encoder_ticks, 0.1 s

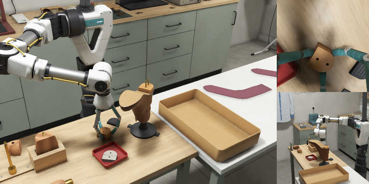R joints 97 44 -106 108 -92 76 119, 460 -125 22, 0 0 -100, -57 82 0, 47, tips 0 -30 199, 25 15 199, -26 15 199. Torso joints 323. Camera 1449 -531 862, -74 43 -51, 49 87 1
3153,2547,837,3278,1002,2916,3407,47,0,-30,199,25,15,199,-26,15,199,323

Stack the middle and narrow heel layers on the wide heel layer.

3200,2551,869,3294,1052,2966,3411,32,0,-14,195,6,4,193,-5,3,193,323
